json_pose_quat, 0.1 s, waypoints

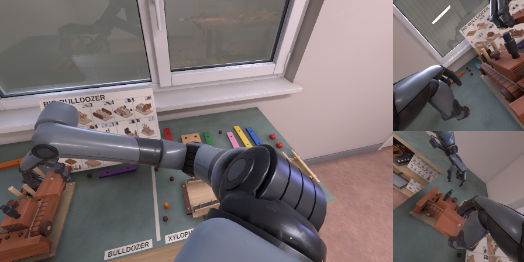R 608 -104 177, 0 -1 -100, 75 66 -1, 54, tips 16 12 124, 27 83 125, 6 83 124, -13 42 57. L 742 122 126, 24 -23 -94, -68 65 -34, 35, tips 17 -11 123, 27 -81 125, 6 -44 75, -13 -41 67. Base. Head -58 42. Camera 95 -71 637, 39 -63 -67, -85 -53 0
{"right": {"position": [0.608, -0.104, 0.177], "rotation": [0.002, 0.411, 0.912, -0.005], "gripper": 0.054, "thumb": [0.016, 0.012, 0.124], "index": [0.027, 0.083, 0.125], "middle": [0.006, 0.083, 0.124], "ring": [-0.013, 0.042, 0.057]}, "left": {"position": [0.742, 0.122, 0.126], "rotation": [0.065, -0.389, 0.905, -0.158], "gripper": 0.035, "thumb": [0.017, -0.011, 0.123], "index": [0.027, -0.081, 0.125], "middle": [0.006, -0.044, 0.075], "ring": [-0.013, -0.041, 0.067]}, "base": [0.000, 0.000, 0.000], "head": [-1.011, 0.732]}

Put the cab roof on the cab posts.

{"right": {"position": [0.659, -0.085, 0.190], "rotation": [0.004, 0.395, 0.919, -0.002], "gripper": 0.040, "thumb": [0.019, 0.039, 0.119], "index": [0.026, 0.070, 0.123], "middle": [0.006, 0.070, 0.122], "ring": [-0.013, 0.041, 0.057]}, "left": {"position": [0.742, 0.123, 0.127], "rotation": [0.058, -0.390, 0.905, -0.160], "gripper": 0.036, "thumb": [0.017, -0.010, 0.123], "index": [0.026, -0.080, 0.125], "middle": [0.006, -0.043, 0.075]}, "base": [0.000, 0.000, -0.001], "head": [-1.007, 0.732]}
